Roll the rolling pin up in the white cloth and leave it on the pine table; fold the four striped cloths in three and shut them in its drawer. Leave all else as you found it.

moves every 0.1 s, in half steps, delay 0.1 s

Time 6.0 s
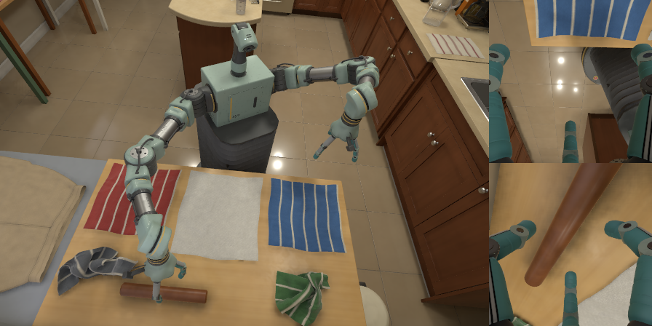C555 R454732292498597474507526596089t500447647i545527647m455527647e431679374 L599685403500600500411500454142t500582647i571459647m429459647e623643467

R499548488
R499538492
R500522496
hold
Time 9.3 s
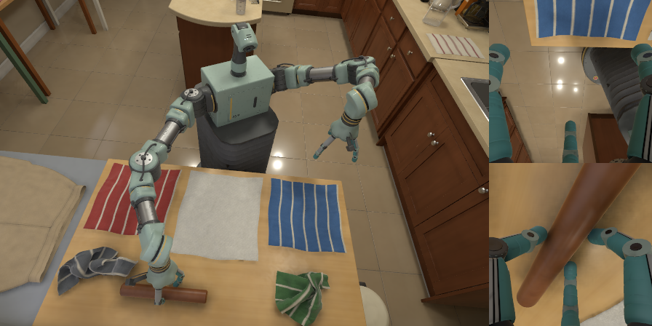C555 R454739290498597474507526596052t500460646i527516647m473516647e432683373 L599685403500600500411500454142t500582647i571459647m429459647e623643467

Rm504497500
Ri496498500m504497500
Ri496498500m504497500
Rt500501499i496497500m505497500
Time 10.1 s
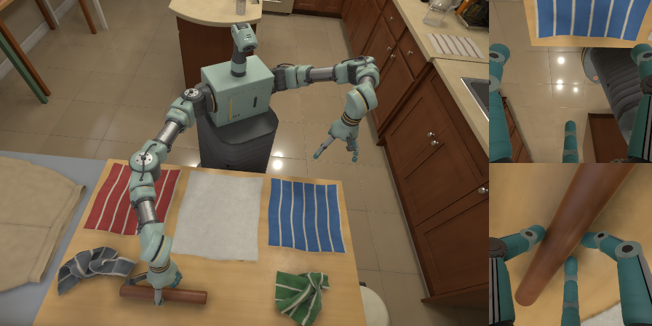C555 R454739290498597474507526596042t500458647i519512647m481512647e432683373 L599685402500600500411500454142t500582647i571459647m429459647e623643467

Rt500501500i495496500m506496499
Rt500501500i495496500m506496499
Ri494496499m505496499
Rt500501499i494496499m505496499
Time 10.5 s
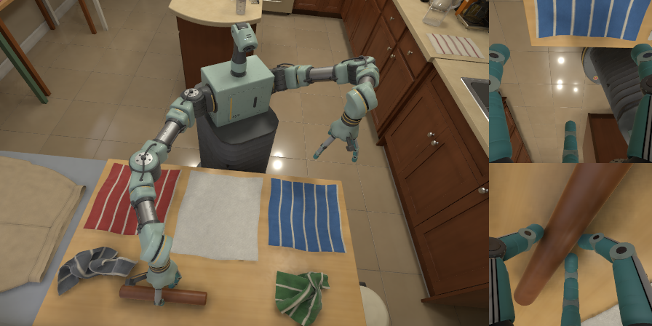C555 R454739290498597474507526596036t500455647i515509648m487509647e432683373 L599685403500600500411500454142t500582647i571459647m429459647e623643467

Ri494496499m505496499
Rt500501499i495496499m505496499
Rt500501500i494496499m505496499
Rt500501500i494496499m505496499
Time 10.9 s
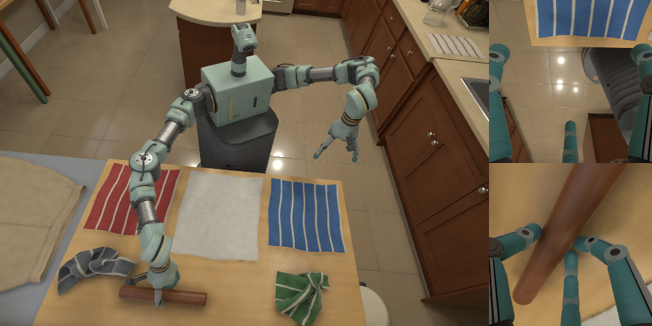C555 R454739290498597474507526596031t500454647i510507647m490507647e432683373 L599685403500600500411500454142t500582647i571459647m429459647e623643467

Rt500501500i495496499m505496499
Rt500506499i494495496m506496496
Rt500517497i483489487m517489487
Rt500527493i473484476m526484477
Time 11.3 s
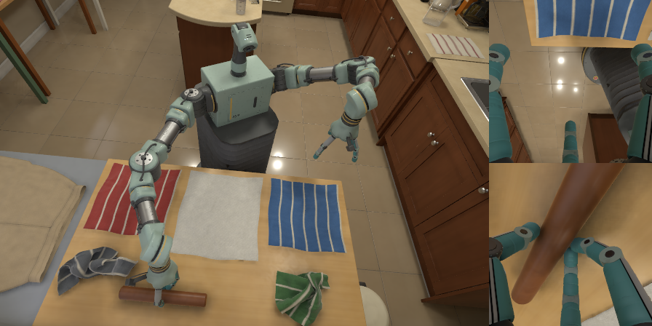C555 R454739290498597474507526596026t500452647i506504647m494504647e432683373 L599685403500600500411500454142t500582647i571459647m429459647e623643467

Rt500530492i471483474m528483475
Rt500530492m528483475
hold
Ri472482474
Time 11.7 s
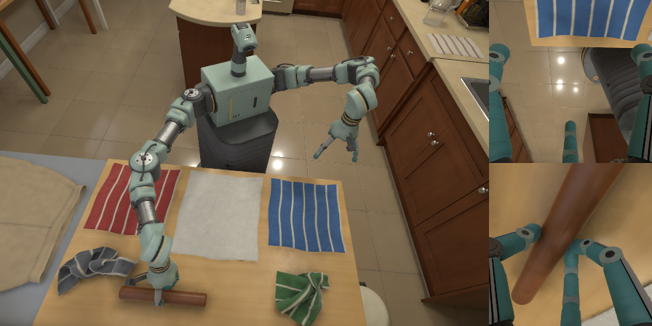C555 R454739290498597474507526596024t500454646i505505646m495505646e432683373 L599685402500600500411500454142t500582647i571459647m429459647e623643467

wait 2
R502488504
R501480506
R501468508
R501458510
R502450514502500500500
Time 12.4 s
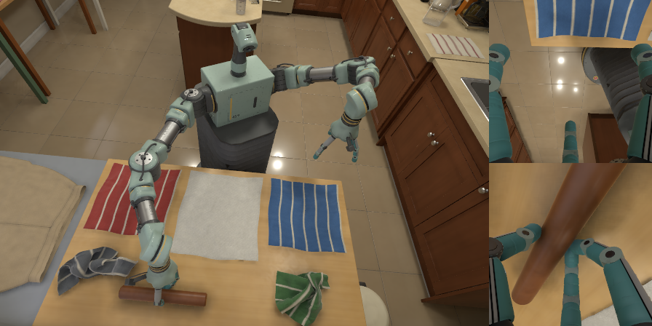C555 R454737290498597474507526596024t500454646i505505646m495505646e432681373 L599685402500600500411500454142t500582647i571459647m429459647e623643467

R504446521504500500500
R508446535508500499500
R512446552510500499500
R518446572512500499500
